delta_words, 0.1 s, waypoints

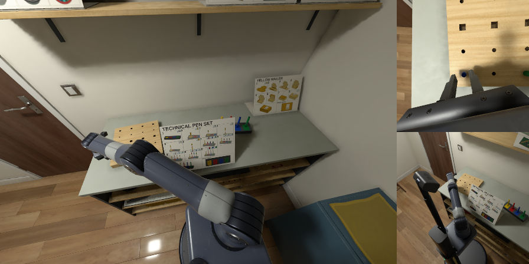R -508 704 411, -13 96 23, 85 -1 53, 30. Base. Head -9 49. Camera 1598, 0 76 65, 100 0 0

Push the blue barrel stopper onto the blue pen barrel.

R right 1 down 24 near 2 B500499500 E503499
